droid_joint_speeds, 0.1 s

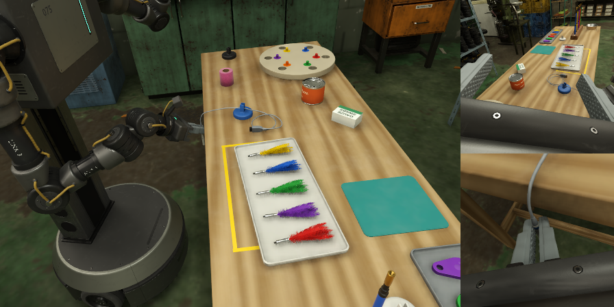R joints -3 3 -32 120 -21 -56 -168, 430 39 725, 60 60 -53, 71 -71 0, 7. L joints 11 55 34 129 -61 19 -113, 457 339 1086, 62 -78 -7, -75 -57 -33, 110. Torso joints 626. Base. Camera 699 -803 1337, -16 76 -64, 99 15 -7

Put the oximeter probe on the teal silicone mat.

[0.40, 0.24, -0.15, 0.53, -0.67, -0.54, 1.14, 1.00, -0.03, -0.02, 0.01, -0.04, -0.01, 0.03, -0.05, 0.00, 0.004, 0.000, 0.000, 0.00]
